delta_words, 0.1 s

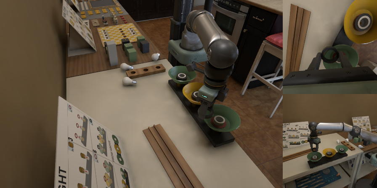R 213 477 456, 0 100 0, 65 0 76, 51. Base. Camera 1424, -2 65 76, 100 3 0

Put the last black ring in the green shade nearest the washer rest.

R right 48 down 4 near 2 ccw 20 close 6 B500500500
